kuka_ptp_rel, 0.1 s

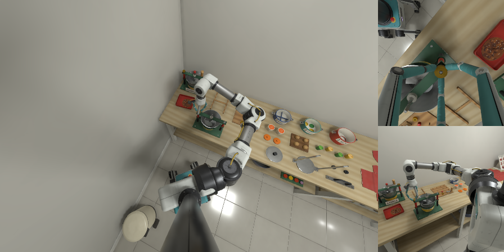R joints 75 56 -66 96 -98 101 -114, 518 -269 991, -1 0 -100, 88 -48 -1, 23, tips 0 -18 199, 16 8 199, -15 10 199. Torso joints 390. Camera 49 -28 1892, 38 -13 -92, -32 -95 0

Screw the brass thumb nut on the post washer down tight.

PTP_REL {A1 -0.43, A2 -0.16, A3 0.61, A4 -0.09, A5 -0.23, A6 0.26, A7 12.47}
GRIP(8.7)
